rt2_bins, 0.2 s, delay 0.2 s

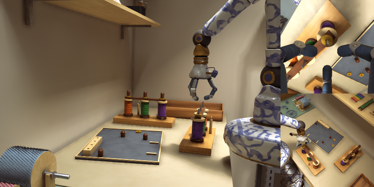R 337 -83 998, -1 0 -100, 98 20 -1, 39, tips 0 -27 133, 24 14 133, -24 14 133. Base. Camera 258 1121 1189, 27 -95 -14, -96 -27 2

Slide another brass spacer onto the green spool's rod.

0 128 128 128 128 128 128 186 128 128 128 128 128 128 128 128 128 128 121 128
